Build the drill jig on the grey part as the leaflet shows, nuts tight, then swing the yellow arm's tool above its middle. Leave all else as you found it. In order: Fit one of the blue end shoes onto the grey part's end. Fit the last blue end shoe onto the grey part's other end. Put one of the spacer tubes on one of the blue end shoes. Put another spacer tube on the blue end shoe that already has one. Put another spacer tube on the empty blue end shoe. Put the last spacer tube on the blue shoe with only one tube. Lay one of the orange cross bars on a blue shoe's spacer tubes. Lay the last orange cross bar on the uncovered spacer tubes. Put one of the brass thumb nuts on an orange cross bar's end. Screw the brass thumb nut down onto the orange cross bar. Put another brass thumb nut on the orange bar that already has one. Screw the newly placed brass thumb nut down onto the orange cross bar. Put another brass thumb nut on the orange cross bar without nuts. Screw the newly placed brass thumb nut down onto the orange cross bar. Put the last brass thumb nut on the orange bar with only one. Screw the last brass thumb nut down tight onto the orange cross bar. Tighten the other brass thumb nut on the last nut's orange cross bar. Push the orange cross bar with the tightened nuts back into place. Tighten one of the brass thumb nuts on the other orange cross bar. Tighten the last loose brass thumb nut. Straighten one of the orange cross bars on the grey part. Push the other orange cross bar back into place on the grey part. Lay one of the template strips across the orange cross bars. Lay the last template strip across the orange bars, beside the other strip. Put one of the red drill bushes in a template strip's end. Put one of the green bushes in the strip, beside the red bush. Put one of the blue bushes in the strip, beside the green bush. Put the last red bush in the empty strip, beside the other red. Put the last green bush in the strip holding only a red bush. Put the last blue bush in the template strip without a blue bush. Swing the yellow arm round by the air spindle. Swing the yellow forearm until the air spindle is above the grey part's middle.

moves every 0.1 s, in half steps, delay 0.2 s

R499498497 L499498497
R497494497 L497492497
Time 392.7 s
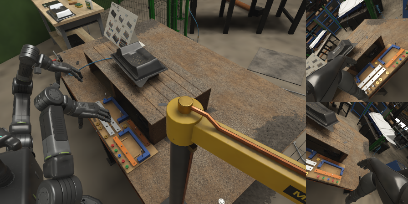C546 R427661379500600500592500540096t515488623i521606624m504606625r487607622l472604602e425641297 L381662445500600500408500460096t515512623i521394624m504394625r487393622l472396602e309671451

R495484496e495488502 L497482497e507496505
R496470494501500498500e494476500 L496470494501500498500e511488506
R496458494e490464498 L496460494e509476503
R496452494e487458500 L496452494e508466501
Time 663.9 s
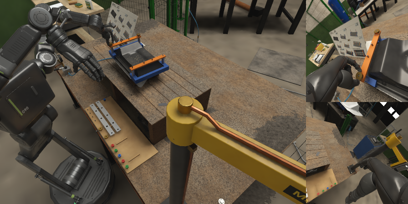C546 R431612399500600500594500466096t515488623i521606624m504606625r487607622l472604602e367593346 L415672561501600501485501401004t503466624i528439626m507455569r490458562l478459556e333612544

Lt499504500i501497500
Lt505507500i494493500
Lt513508500i488492500
Lt516506500i485494500
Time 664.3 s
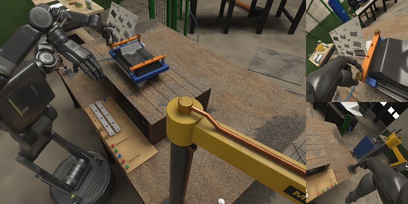C546 R431613399500600500594500466096t515488623i521606624m504606625r487607622l472604602e367593346 L415673561501600501485501401006t499467625i531437626m507455569r490458562l478459556e333612544

Lt512502499i490499499
Lt506497499i496504499
Lt502493499i500508499
Lt500491499i500509499
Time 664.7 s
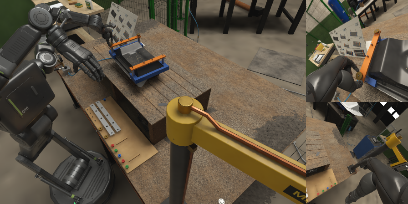C546 R431612399500600500594500466096t515488623i521606624m504606625r487607622l472604602e367593346 L415673561501600501485501401015t516473624i515431625m507455569r490458562l478459556e333612544

Lt498493499
Lt497493499i502507499
Lt496493498i504507498
Lt495492498i505508498
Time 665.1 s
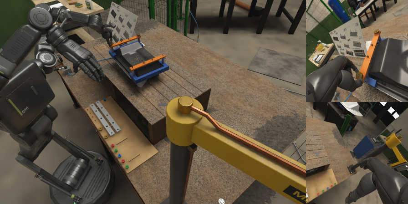C546 R431613399500600500594500466096t515488623i521606624m504606625r487607622l472604602e367593346 L415672561501600501485501401011t516470625i515434626m507455569r490458562l478459556e333612544

Lt494491498i505508498
Lt494490498i505509498
Lt495489499i505510498
Lt497489499i503510498
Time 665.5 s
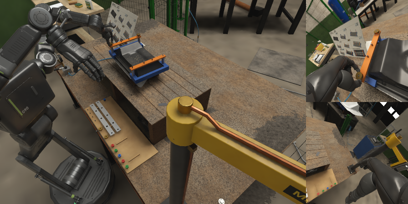C546 R431612399500600500594500466096t515488623i521606624m504606625r487607622l472604602e367593346 L415672561501600501485501401009t509469624i523436626m507455569r490458562l478459556e333612544

Lt499490499i501510498
Lt496498500i502502500
Lt495501500i504499500
Lt497503500i503498500
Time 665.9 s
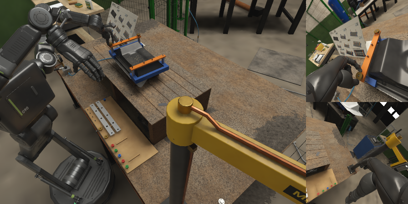C546 R431612399500600500594500466096t515488623i521606624m504606625r487607622l472604602e367593346 L415672561501600501485501401003t502465625i529440626m507455569r490458562l478459556e333612544

Lt502506500i498495500
Lt510508500i490493500
Lt515507500i485493500
Lt514503500i488497500
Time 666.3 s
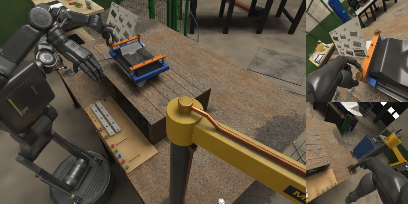C546 R431612399500600500594500466096t515488623i521606624m504606625r487607622l472604602e367593346 L415673561501600501485501401011t503470625i527434626m507455569r490458562l478459556e333612544

Lt508499499i493502499
Lt503494499i498507499
Lt501492499i501509499
Lt499492499i501508499
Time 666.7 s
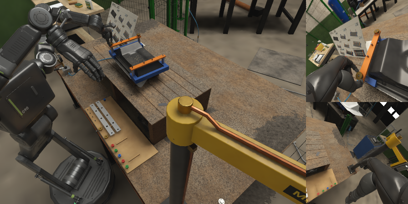C546 R431612399500600500594500466096t515488623i521606624m504606625r487607622l472604602e367593346 L415673561501600501485501401013t517472624i515433625m507455569r490458562l478459556e333612544

Lt498493499i501507499
Lt497493498i503507498
Lt496493498i505508498
Lt494492498i505508498
Lt494490498i505509498
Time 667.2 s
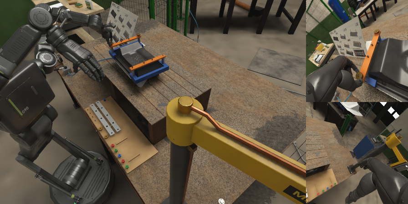C546 R431612399500600500594500466096t515488623i521606624m504606625r487607622l472604602e367593346 L415672561501600501485501401011t514471624i518435626m507455569r490458562l478459556e333612544

Lt495489499i505510498
Lt496489499i504510498
Lt498489499i502510498
Lt496497500i502503500
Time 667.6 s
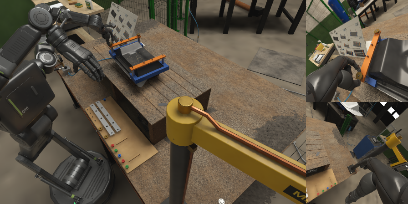C546 R431612399500600500594500466096t515488623i521606624m504606625r487607622l472604602e367593346 L415672561501600501485501401006t505467625i527438626m507455569r490458562l478459556e333612544

Lt495500500i503500500
Lt496502500i504499500
Lt500504500i500496500
Lt507507500i493493500
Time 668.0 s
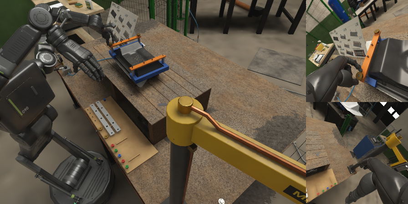C546 R431613399500600500594500466096t515488623i521606624m504606625r487607622l472604602e367593346 L415673561501600501485501401004t499466625i531439626m507455569r490458562l478459556e333612544

Lt514508500i487492500
Lt516506499i486495499
Lt511501499i491500499
Lt504496499i496505499
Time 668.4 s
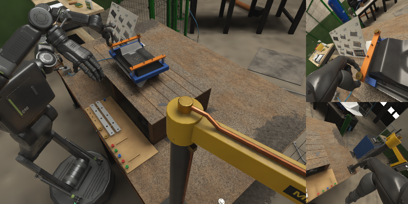C546 R431612399500600500594500466096t515488623i521606624m504606625r487607622l472604602e367593346 L415673561501600501485501401016t513474625i519431625m507455569r490458562l478459556e333612544

Lt501492499i500509499
Lt500492499i501509499
Lt498493499
Lt497493499i502507499
Lt496493499i504507499
